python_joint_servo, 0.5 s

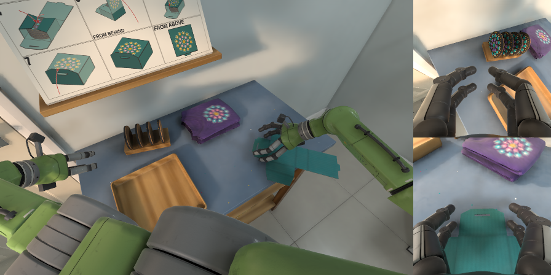R joints -1 -3 -1 97 59 -77 52, 509 -53 826, 43 56 -71, 79 -61 0, 98, tips 18 -57 147, 18 57 147, -18 57 147, -18 -59 147. L joints 51 40 7 38 77 -104 53, 573 527 916, 56 -43 -71, -35 -90 26, 21, tips 18 18 147, 18 -18 146, -18 -18 146, -18 18 147. Torso joints 782. Base. Camera 159 273 1399, 60 -19 -77, -32 -95 -2
right.servo_j([-0.011, -0.061, -0.023, 1.691, 1.034, -1.347, 0.915])
right.gripper.move(0.098)
right.move_thumb(0.018, -0.057, 0.147)
right.move_index(0.018, 0.057, 0.147)
right.move_middle(-0.018, 0.057, 0.147)
right.move_ring(-0.018, -0.059, 0.147)
left.servo_j([0.892, 0.704, 0.130, 0.669, 1.352, -1.819, 0.923])
left.gripper.move(0.021)
left.move_thumb(0.018, 0.018, 0.147)
left.move_index(0.018, -0.018, 0.146)
left.move_middle(-0.018, -0.018, 0.146)
left.move_ring(-0.018, 0.018, 0.147)
torso.move(0.782)
base.move(0.000, 0.000, 0.000)

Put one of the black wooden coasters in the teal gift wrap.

right.servo_j([0.049, -0.148, 0.058, 1.851, 1.098, -1.549, 1.040])
right.gripper.move(0.105)
right.move_thumb(0.018, -0.060, 0.147)
right.move_index(0.018, 0.060, 0.147)
right.move_middle(-0.018, 0.062, 0.146)
right.move_ring(-0.018, -0.063, 0.146)
left.servo_j([0.835, 0.678, 0.120, 0.675, 1.436, -1.737, 0.888])
left.move_index(0.018, -0.018, 0.147)
left.move_middle(-0.018, -0.018, 0.147)
